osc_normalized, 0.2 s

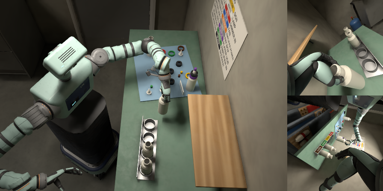R 406 -377 247, 84 9 -53, -10 99 0, 81, tips 13 -10 103, 18 89 104, 3 90 105. L 527 230 246, -1 1 -100, -77 64 1, 26, tips 13 -19 104, 20 -57 105, 5 -58 105. Base. Camera 791 -420 1306, -29 47 -83, 85 53 0

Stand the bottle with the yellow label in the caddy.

[0.000, 0.000, 0.000, 0.000, 0.000, 0.000, -1.00, 0.000, 0.000, 0.000, 0.000, 0.000, 0.000, 0.000, 0.000, 0.000, 0.042, -0.298, 0.034, 0.008, -0.001, 0.127, 0.72, 0.000, 0.000, 0.000, 0.000, 0.000, 0.000, 0.000, 0.000, 0.000, 0.000, 0.000, 0.000]
